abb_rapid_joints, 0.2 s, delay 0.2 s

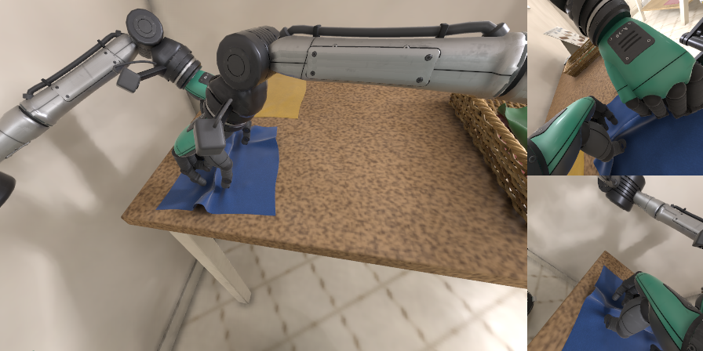R joints 119 -1 -90 85 107 -54 -16, 426 242 824, -1 1 -100, -14 99 2, 17, tips 15 24 124, 15 69 125, 6 43 74, -10 40 66, -21 39 60. L joints 95 68 -62 98 115 -80 -53, 543 256 825, 0 0 -100, -15 99 0, 17, tips 15 -24 124, 15 -69 125, 6 -44 74, -10 -40 66, -22 -39 59. Torso joints 82. Base. Head 22 28. Camera 242 34 1096, 59 33 -74, 35 -93 -14
T_ROB_R: MoveAbsJ [118.7,-0.9,-89.8,84.6,107.2,-54.0,-15.9], vmax, fine, tool0;
T_ROB_R: g_MoveTo 17.0;
T_ROB_R: Set_thumb [14.9,24.3,124.1];
T_ROB_R: Set_index [15.4,69.2,125.3];
T_ROB_R: Set_middle [6.4,43.3,74.5];
T_ROB_R: Set_ring [-9.7,39.8,65.8];
T_ROB_R: Set_little [-21.5,39.4,59.7];
T_ROB_L: MoveAbsJ [94.8,68.4,-62.0,98.0,115.0,-80.3,-52.9], vmax, fine, tool0;
T_ROB_L: g_MoveTo 17.3;
T_ROB_L: Set_thumb [15.1,-24.2,124.5];
T_ROB_L: Set_index [14.9,-69.3,125.1];
T_ROB_L: Set_middle [6.5,-43.6,74.2];
T_ROB_L: Set_ring [-9.9,-40.5,66.4];
T_ROB_L: Set_little [-21.6,-39.0,59.4];
Set_torso [82.4];
Set_base [0.0,0.0,0.0];
Set_head [22.1,28.0];

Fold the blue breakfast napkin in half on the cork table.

T_ROB_R: MoveAbsJ [118.5,-1.8,-89.9,83.7,106.9,-53.9,-16.0], vmax, fine, tool0;
T_ROB_R: g_MoveTo 17.5;
T_ROB_R: Set_thumb [14.7,23.9,124.1];
T_ROB_R: Set_index [15.3,69.7,125.3];
T_ROB_R: Set_middle [6.4,43.3,74.6];
T_ROB_R: Set_ring [-9.7,39.7,65.8];
T_ROB_R: Set_little [-20.9,39.5,59.1];
T_ROB_L: MoveAbsJ [94.4,68.8,-61.9,97.4,115.2,-80.5,-54.0], vmax, fine, tool0;
T_ROB_L: Set_thumb [15.1,-24.3,124.5];
T_ROB_L: Set_index [15.0,-68.9,125.3];
T_ROB_L: Set_middle [6.4,-43.5,74.6];
T_ROB_L: Set_ring [-9.9,-40.0,66.3];
T_ROB_L: Set_little [-21.5,-39.1,59.3];
